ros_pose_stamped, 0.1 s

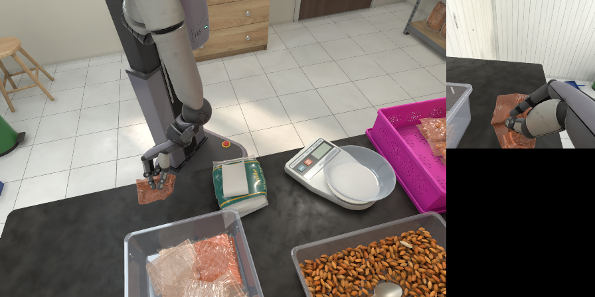R 309 -471 862, 33 -63 -71, -88 -47 0, 0, tips 13 30 105, 15 43 105, 5 37 59, -9 35 52. Camera 676 -667 1418, -40 51 -76, 84 54 -7
pose: {position: {x: 0.3092, y: -0.4714, z: 0.8622}, orientation: {x: 0.791, y: -0.476, z: 0.329, w: 0.199}}
gripper: {position: 0.0000}
thumb: {thumb_x: 0.0126, thumb_y: 0.0295, thumb_z: 0.1048}
index: {index_x: 0.0145, index_y: 0.0433, index_z: 0.1054}
middle: {middle_x: 0.0055, middle_y: 0.0366, middle_z: 0.0586}
ring: {ring_x: -0.0086, ring_y: 0.0345, ring_z: 0.0520}

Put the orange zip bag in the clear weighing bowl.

pose: {position: {x: 0.3092, y: -0.4713, z: 0.8622}, orientation: {x: 0.791, y: -0.476, z: 0.329, w: 0.198}}
thumb: {thumb_x: 0.0134, thumb_y: 0.0344, thumb_z: 0.1036}
index: {index_x: 0.0151, index_y: 0.0385, index_z: 0.1037}
middle: {middle_x: 0.0054, middle_y: 0.0366, middle_z: 0.0593}
ring: {ring_x: -0.0086, ring_y: 0.0345, ring_z: 0.0519}
